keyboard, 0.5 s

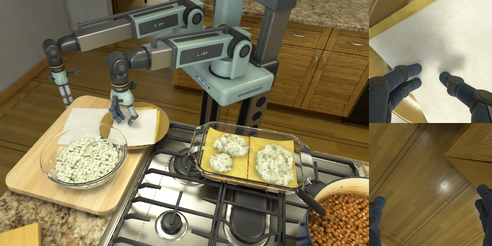R -510 818 1045, 0 100 0, 50 0 -86, 126, tips 0 -75 146, 12 74 147, -12 74 147. L -195 730 805, 0 100 0, 87 0 -50, 25, tips 0 21 146, 12 -20 147, -12 -20 147. Camera 1714, 3 67 74, 100 -4 0

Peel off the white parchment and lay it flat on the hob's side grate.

L> f12
